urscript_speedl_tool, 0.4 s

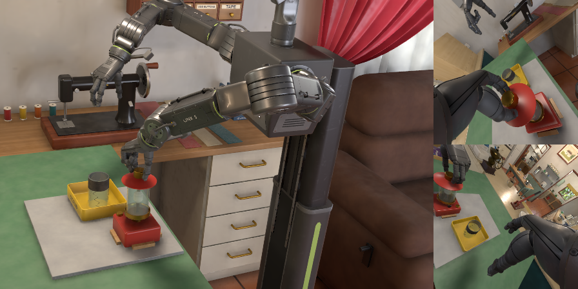R -243 644 1608, 0 100 0, -59 0 -81, 78, tips 13 -6 105, 20 85 105, 5 84 105, -8 34 55, -18 32 50. L -120 729 1346, 0 100 -1, 66 0 -75, 38, tips 12 -14 105, 20 -64 105, 6 -64 106, -9 -34 55, -18 -34 49. Base. Camera 1793, 5 42 90, 99 -11 0

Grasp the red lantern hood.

speedl(in_tool([-0.002, 0.000, 0.000, 0.00, 0.00, 0.00]), a=5) # right
rq_move(8) # right
set_thumb([0.000, 0.000, 0.000]) # right
set_index([0.000, 0.000, 0.000]) # right
set_middle([0.000, 0.000, 0.000]) # right
set_ring([0.000, 0.000, 0.000]) # right
set_little([0.000, 0.000, 0.000]) # right
speedl(in_tool([0.003, -0.001, -0.001, -0.01, 0.01, -0.76]), a=5) # left
rq_move(135) # left
set_thumb([0.000, 0.000, 0.000]) # left
set_index([0.000, 0.000, 0.000]) # left
set_middle([0.000, 0.000, 0.000]) # left
set_ring([0.000, 0.000, 0.000]) # left
set_little([-0.001, 0.003, 0.003]) # left
set_base([0.000, 0.000, 0.000])
